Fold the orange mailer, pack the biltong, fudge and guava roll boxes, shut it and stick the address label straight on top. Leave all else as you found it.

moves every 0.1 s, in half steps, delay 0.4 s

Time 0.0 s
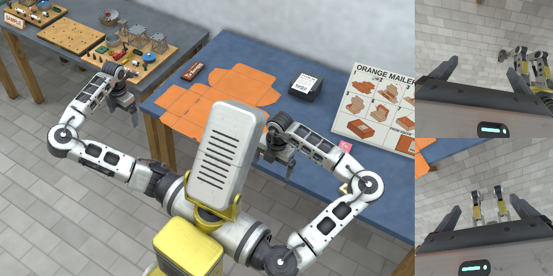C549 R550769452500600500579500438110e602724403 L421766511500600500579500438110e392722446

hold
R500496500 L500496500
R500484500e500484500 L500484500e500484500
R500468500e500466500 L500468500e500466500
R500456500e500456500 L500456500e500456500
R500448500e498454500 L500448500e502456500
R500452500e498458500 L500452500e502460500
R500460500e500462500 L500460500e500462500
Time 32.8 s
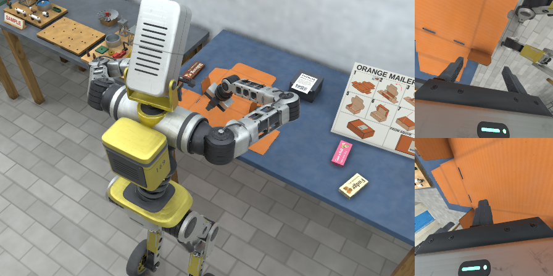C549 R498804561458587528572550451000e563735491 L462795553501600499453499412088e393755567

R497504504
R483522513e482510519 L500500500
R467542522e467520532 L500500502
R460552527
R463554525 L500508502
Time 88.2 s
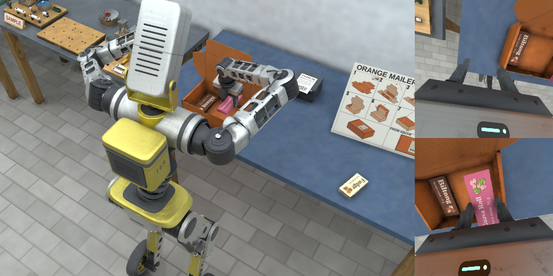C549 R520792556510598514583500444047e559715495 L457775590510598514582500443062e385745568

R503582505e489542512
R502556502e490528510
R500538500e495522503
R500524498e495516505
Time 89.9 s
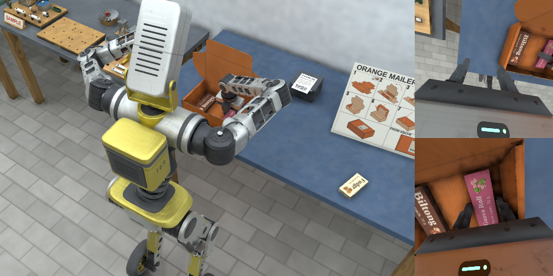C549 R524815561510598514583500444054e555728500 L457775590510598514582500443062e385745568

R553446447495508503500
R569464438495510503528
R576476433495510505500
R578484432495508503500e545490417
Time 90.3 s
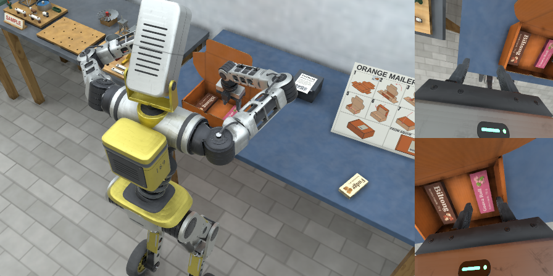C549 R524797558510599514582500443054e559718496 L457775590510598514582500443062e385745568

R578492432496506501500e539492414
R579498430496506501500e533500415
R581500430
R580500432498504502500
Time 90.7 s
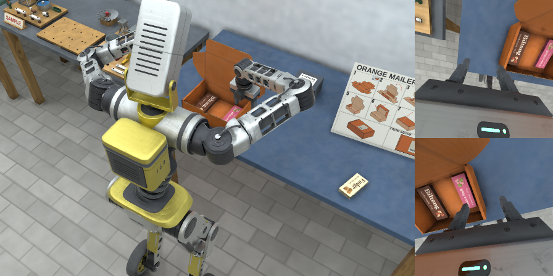C549 R538788545508599511578501437082e570713480 L457775590510598514582500443062e385745568

R578500432498504502500
R578500432498504502500
R579500430498504502500e504512417
R581502430498506502500
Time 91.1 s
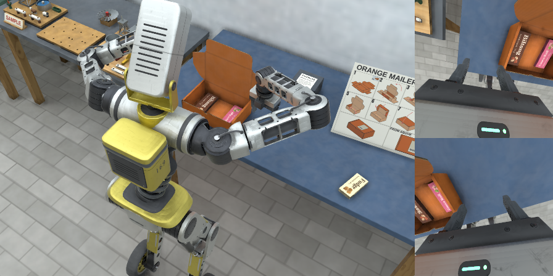C549 R555786529507599509575501434082e578713460 L457775590510598514582500443062e385745568

R578502432
R578500432496504499500
R580498432496504501500
R580500432498504502500
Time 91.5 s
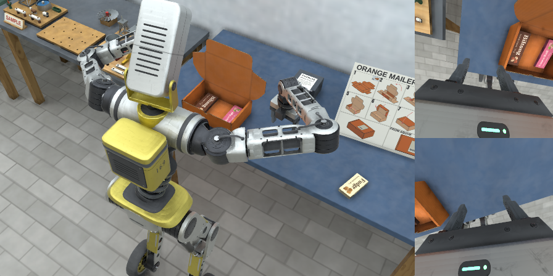C549 R573786514505600507573501432082e580717441 L457775590510598514582500443062e385745568

R579502430498506502500
R579502430
R578506432498504500500
R578512434498506502500
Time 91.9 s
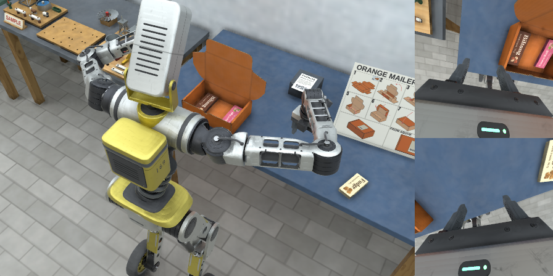C549 R590786499504600505571501430082e579721425 L457775590510598514582500443062e385745568

R578522434496508501500
R576532435496508501500
R571540436495510503500
R566540442495510503500
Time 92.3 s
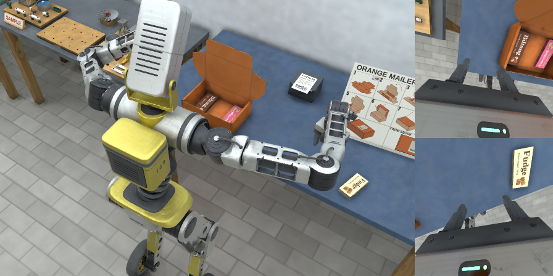C549 R607787484503600504569501427082e576725416 L457775590510598514582500443062e385745568

R541526465
R512508488
hold
hold
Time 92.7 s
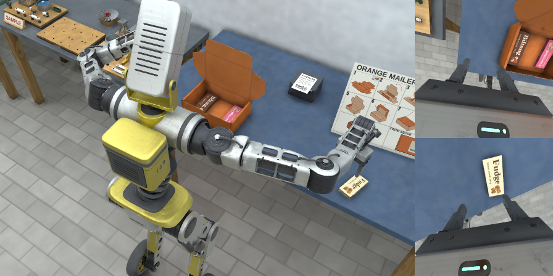C549 R624794469501600501564501423082e576726416 L457775590510598515582500443062e385745568

hold
hold
hold
R500500502
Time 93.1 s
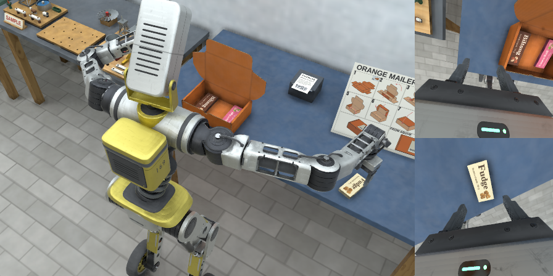C549 R629797465500600500562500422082e577726417 L457775590510598515582500443062e385745568

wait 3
R514540511
R527578519500498500500
R523582517
R513564509500498500500
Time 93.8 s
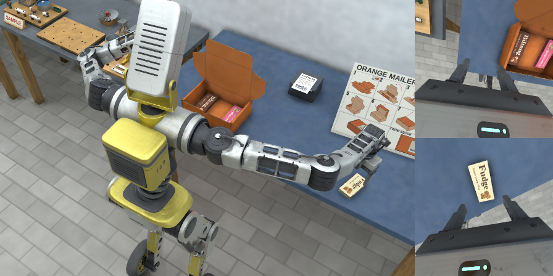C549 R629797465500600500562500422082e577726418 L457775590510598514582500443062e385745568

R506550503
R502542502
R502524500
R500508500
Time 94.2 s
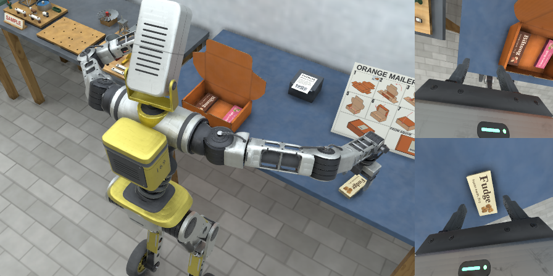C549 R633811468500600500563500422082e579728427 L457775590510598514582500443062e385745568

hold
hold
hold
R500500500500500500460
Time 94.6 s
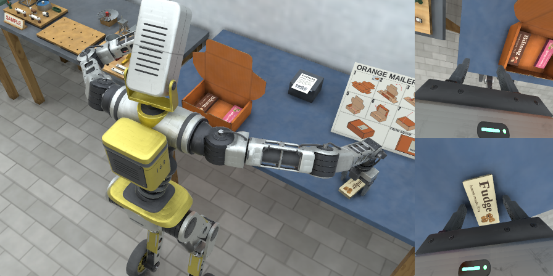C549 R634818468500600500563500422082e580732431 L457775590510598514582500443062e385745568

R500500500500500500460
R500500500500500500460
R500500500500500500490
R500500500500500500490
R500500500500500500490
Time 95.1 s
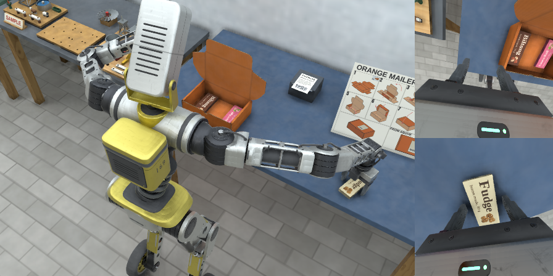C549 R634818468500600500563500422064e580732431 L457775590510598515582500443062e385745568

R500494500
R500486500
R500460500
R500424502
R500424500
R500462500
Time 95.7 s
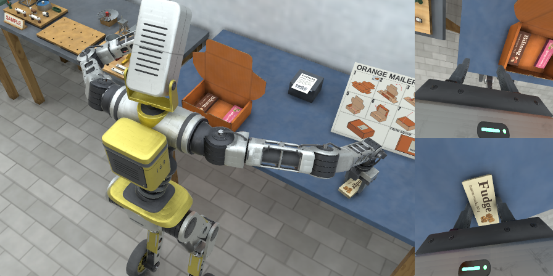C549 R634818468500600500563500422051e580732431 L457775590510598514582500443062e385745568

hold
R500500500
hold
R484484511500498500500e499488494 Le500502500
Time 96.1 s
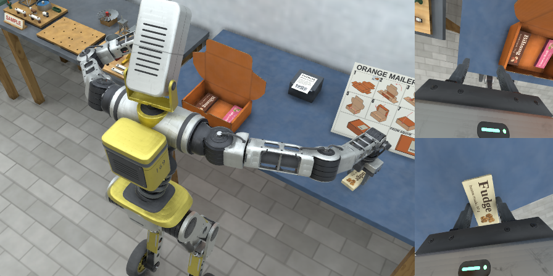C549 R634804468500600500563500422051e579728426 L457775590510598515582500443062e385745568

R457460534500494500500
R435442551500492500500
R428438555500492500500
R426446557500492502500
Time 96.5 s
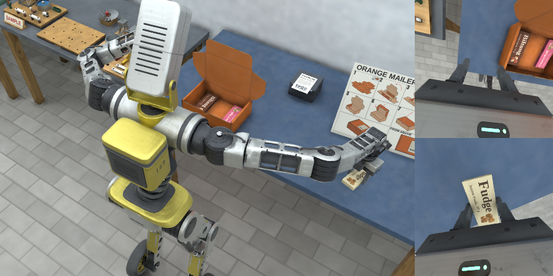C549 R633804469500600500563500423051e579728426 L457775590510598515582500443062e385745568

R421458560500492502500
R416470563500494500500
R414484565500496500500
R414494565500496502500e508486534
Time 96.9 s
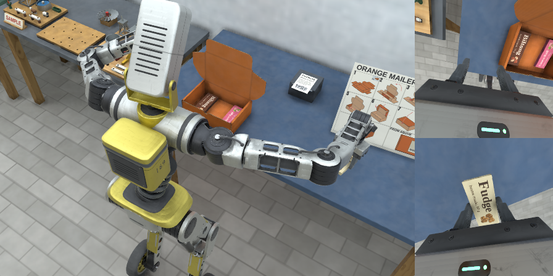C549 R619792479501600500568500426051e578725422 L457775590510598514582500443062e385745568

R414498567500496502500e508480542
R414498567500496500500
R414500565500496502500
R414500565502496502500
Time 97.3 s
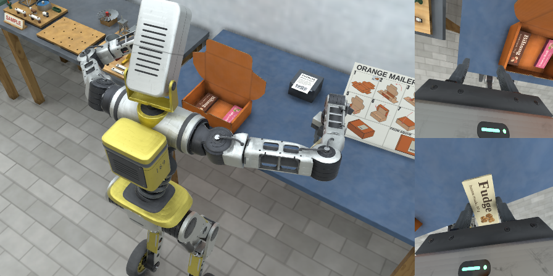C549 R601787493501600500571499429051e579723424 L457775590510598514582500443062e385745568

R414500565502496500500
R414498567502496500500e498480575
R414500567500496500500
R414498567500496500500
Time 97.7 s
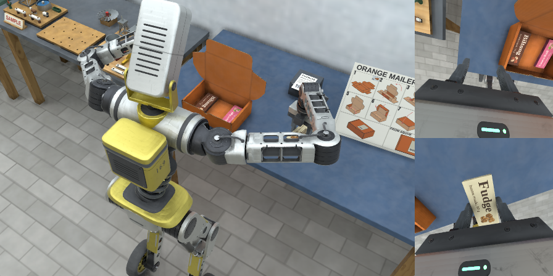C549 R582787508500600499573499431051e580720435 L457775590510598515582500443062e385745568

R414500565
R416500565502496502500
R414498567e469488588
R414498567500496500500
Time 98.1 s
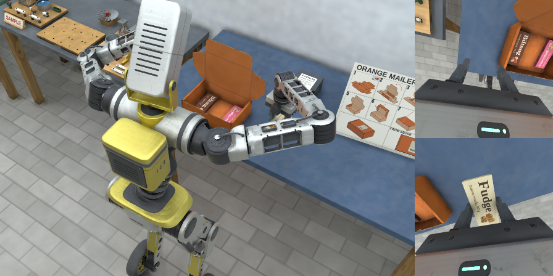C549 R563787522501600499575499433051e580716452 L457775590510598515582500443062e385745568

R414498565
R414502565500496500500
R416504565502496500500
R416510565502494500500e438508578
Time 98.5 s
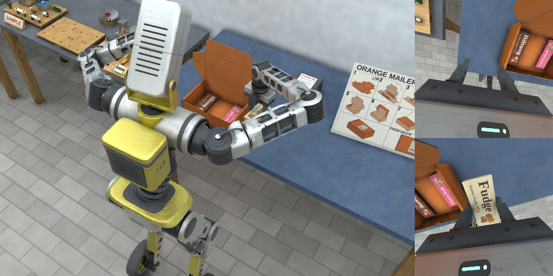C549 R544787537500600500576500435051e575715471 L457775590510598515582500443062e385745568

R416516565502492500500e433510573
R414520565502492500500e427520569
R416522563500490500500e420526566
R436518549500492500500e436520545
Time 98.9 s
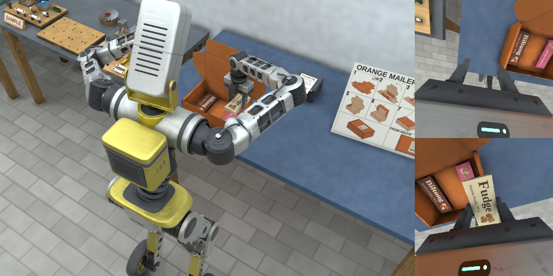C549 R526787551500600500578499438051e564716489 L457775590510598515582500443062e385745568

R469508523
hold
R504498501
hold
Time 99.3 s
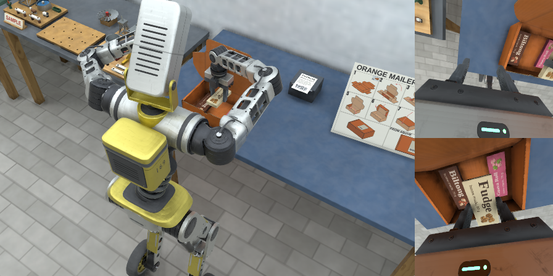C549 R507792565500600499582499443051e548720505 L457775590510598515582500443062e385745568

hold
R511522514
R521548529
R518578524
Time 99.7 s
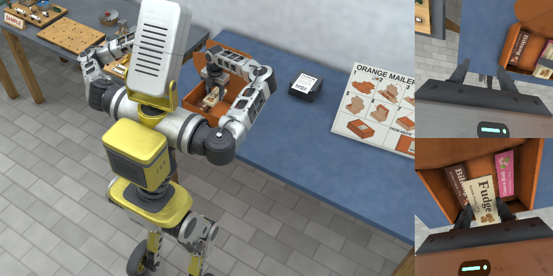C549 R506792566500600500582500443051e544721508 L457775590510598515582500443062e385745568

R508592514
R503582505
R502558500e489530502
R502536500e491514502
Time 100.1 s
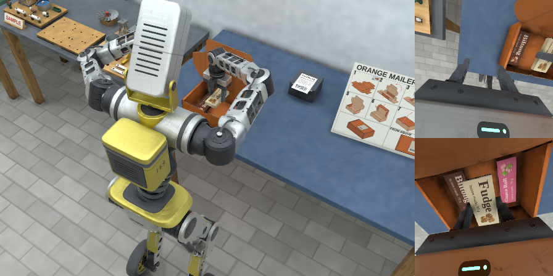C549 R508800570500600499582500443051e542725509 L457775590510598515582500443062e385745568

R500524500
R498512500
hold
hold
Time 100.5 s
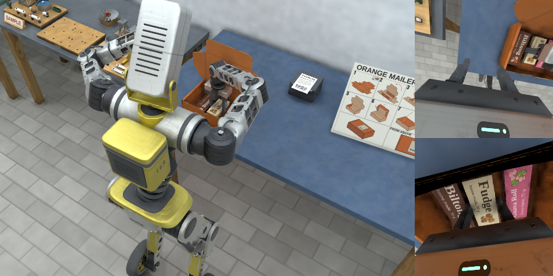C549 R509816571500600500582499443051e539735510 L457775590510598515582500443062e385745568

R500500500500500500510 L511498514500524498514
R500494500500500500507 L523496527501550496500
R500472500 L528496532501560496500
R500446500 L526496532503560496500
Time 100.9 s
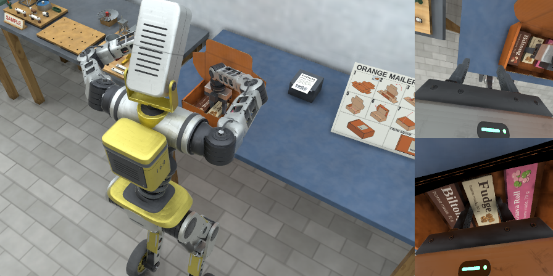C549 R509818571500600500582500443051e538737511 L457775590510598515582500443062e385745568

R497420495 L526496532503560496500
R495406485500498500500e525438488 L527494530503560496500e515498505
R498416459502488500500 L525494529503560496500e527492509
R503438433504478499500 L525494529503560496500
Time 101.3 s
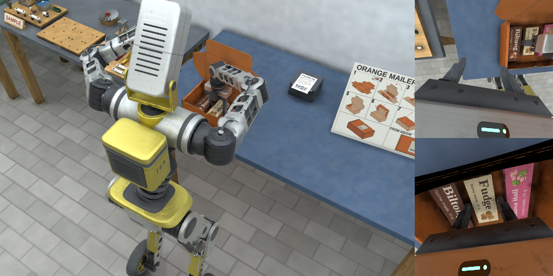C549 R509813571500600500582500443058e538735510 L462775595517598510558499418076e387745569

R510462414508468500500 L527494530503560496500
R519476404508460502518 L523496527503556496500
R536476407508454502500 L513498517502534498500
R554468419510450500500 L505500505500512500500
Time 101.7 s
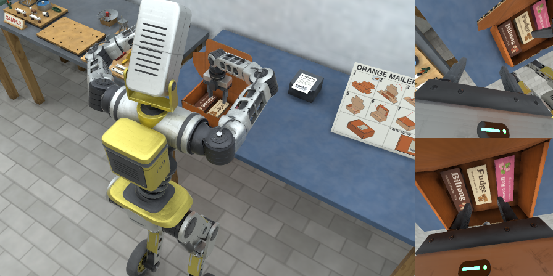C549 R508795565500600501586500449058e545723507 L467773602522597502516499401076e393744571

R571460436510450500500e568476401
R582456453510450500500
R590456468511448498500
R593458483511448498500
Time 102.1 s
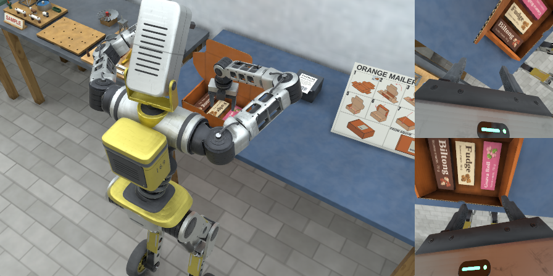C549 R514789545499600509597503477076e561716493 L471773607524597496483500401076e400742572

R593464512508454500500
R592474538508458500500
R589482558508462500500e499504504
R578486562508466500500 L500500502
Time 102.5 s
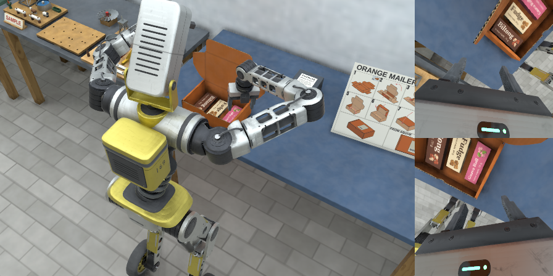C549 R532779536494598516599503516076e575713471 L471773606524597495483500401076e400742573

R547490542504478499500
hold
hold
hold
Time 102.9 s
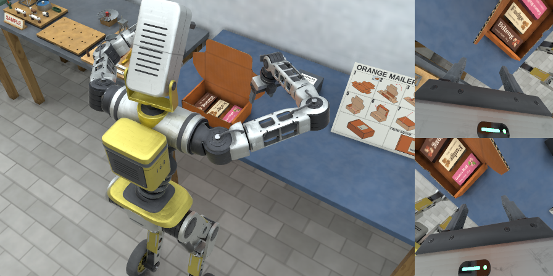C549 R552773545488597520589501545076e577714464 L471773606524597496483500401076e400743573

hold
hold
R487510526502494498494 L529510497500506500494
R475520554502486498500 L558520495500514500500
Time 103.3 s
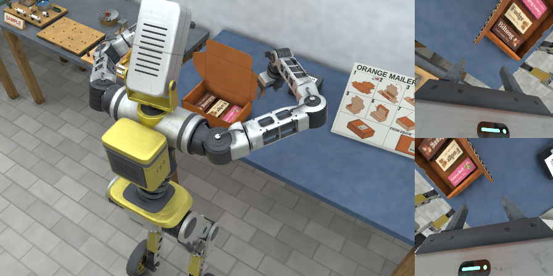C549 R556773548487597520586501551076e577715466 L471773607524597496483500401076e400742573

R469528565500484500500 L568526495500516500500
R471524557500488500466 L562524494502512500466
R477512532500502500500 L538512491502496500500
R486502508500520500460 L512502490500480498460
R489500494500534500500 L498500487500466498500
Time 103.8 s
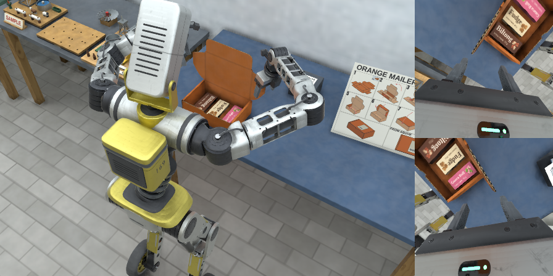C549 R553775554487597521583499555070e575716472 L477775606524597494478500402070e406743573

R487500493500544500500e502484492 L497500485500456500500
R487500491500552500500e499478496 L495502485500448502500
R485500493500558500500e496478501 L497502483500442502500e484504499
R483500495500560500500e493482507 L499502482500438502500
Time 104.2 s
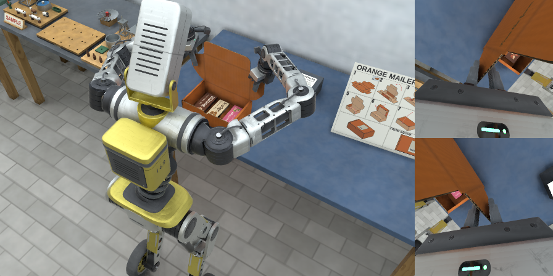C549 R548778562487597520584500554008e571718480 L486778604524597495480500402008e412744573

R482500499498562500500e487482516 L503502482500438502500
R480500500498562500500e481480523 L505502483500438502500
R479500502498560500500 L507502483500440502500
R479502502500558500500 L509502483500442500500
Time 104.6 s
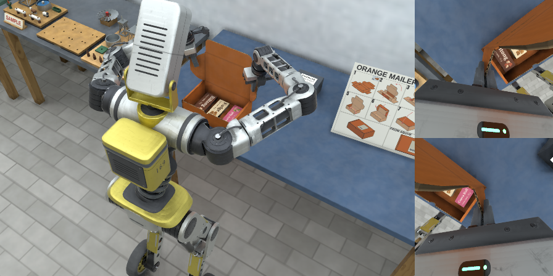C549 R545778560495597524598500520002e571714480 L486778600525597504517500401002e409746573

R481502504502556498500 L510504482502444498500
R481504502507548497500 L507504483505452495500
R482506499511538494500 L505508483508462491500
R480512490521528488500 L498514479517472485500
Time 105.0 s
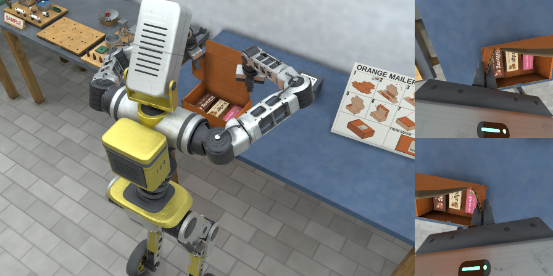C549 R540778560507597524597500475002e567710483 L488778596521597515559500419002e410748572

R479520482530518481500e491484504 L490520476527482479500
R481528474537508475500 L485530473538492473500
R481536472543502468500 L483538472545498470500
R481542472545502468500 L483544474547500468500
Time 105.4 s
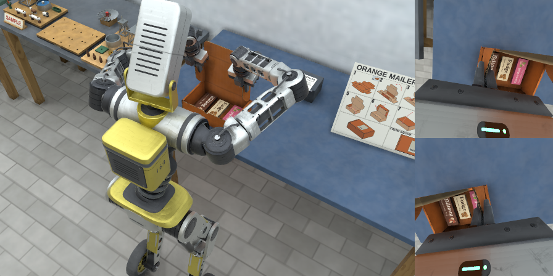C549 R536779561518595526581500442002e564708488 L489778593517595526584500445002e412750571

R484546477545502468500 L482546476545500470500
R487546481541498469500e477580544 L485546481544502474500
R491542484532494470500e484598530 L487540485540506481500
R496526489514490478500e501568506 L489526492527510497500
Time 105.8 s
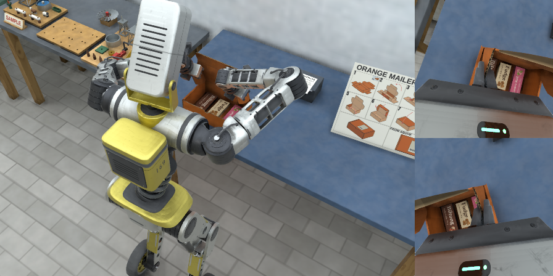C549 R532784556538578550577504436002e562708489 L487784587533578553588496452002e399758567

R502512492497488485500 L494512499515512509500
R503504496491492492500 L498504502504510511500
hold
hold
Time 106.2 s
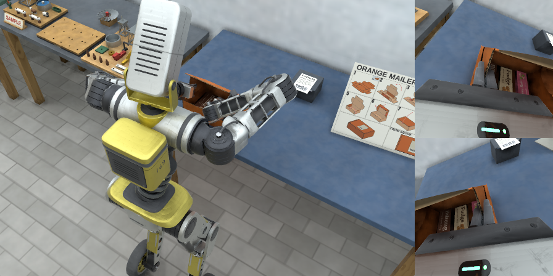C549 R529792552551546572580505440002e557724498 L483792583548546574585494448002e386767558

R498504498496500501524
R494504491495500503526
R480500468485496513500
R468496447475494524500
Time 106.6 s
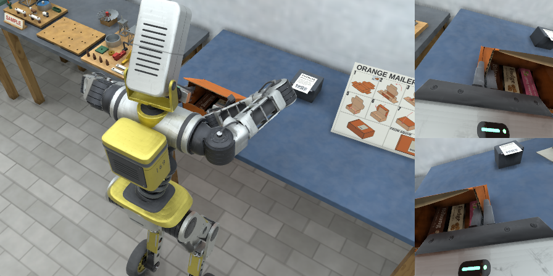C549 R530793551551542575583499444002e558726498 L482793583552542574582501443002e383766557

R458490435470494529500e526468470
R455484436466496530500e519460473
R455466449458502527500
R454446463451508523472
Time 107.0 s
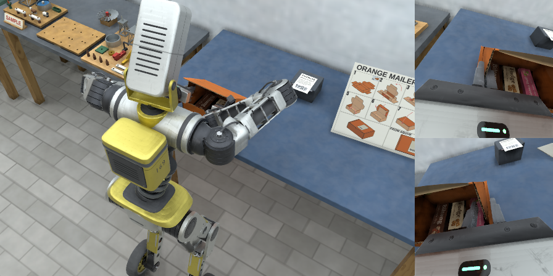C549 R527794547548548573584500446028e559726496 L482793583552543574582501442002e383766557

R453430481455506520500
R456418496468504516500
R460410508477502514500
R461410521482500511500e479450502
